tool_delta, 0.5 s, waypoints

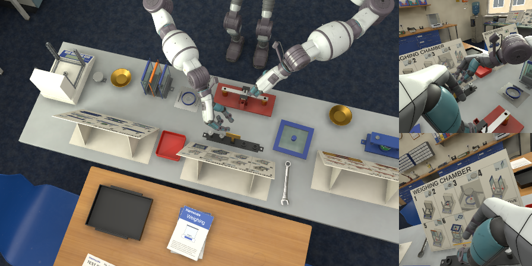R 27 1774 694, 75 59 -29, -43 10 -90, 9, tips 21 37 153, 23 79 155, 9 54 92. L 151 1700 843, -36 91 23, 58 2 81, 34, tips 21 -20 153, 22 -95 155, 9 -54 92. Base. Camera 1933, -6 94 34, 100 6 0

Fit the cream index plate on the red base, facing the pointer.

R493523529499500500500t500501500i500499500m500500500 L499508454534525442499t500500500i500500500m499500499 B500500500
